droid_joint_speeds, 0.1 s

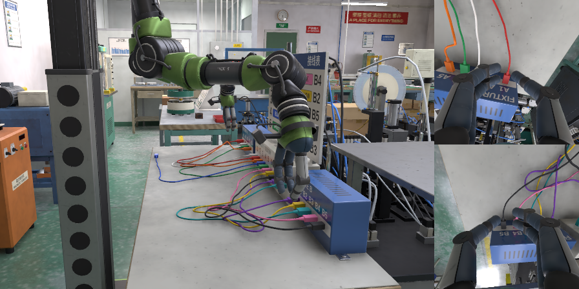R joints 42 9 82 -24 -65 -134, 417 -567 133, 0 9 -100, -12 99 9, 19, tips 0 -19 145, 12 18 147, -12 17 147. L joints 3 -7 97 -36 -89 -84, 423 291 113, 7 -7 -100, -12 99 -7, 17, tips 0 17 145, 12 -18 147, -12 -18 147. Torso joints 816. Base. Camera 183 -1253 383, 12 97 -22, 99 -12 0

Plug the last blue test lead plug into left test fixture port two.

[-0.01, 0.01, -0.01, 0.00, 0.00, 0.01, 0.85, 0.000, 0.000, 0.000, 0.000, 0.000, 0.000, 0.000, 0.000, 0.000, -0.02, -0.50, 0.33, 0.30, -0.63, 1.00, 0.85, 0.000, 0.000, 0.000, 0.000, 0.000, 0.000, 0.000, 0.000, 0.000, 0.000, 0.000, 0.000, 0.00]
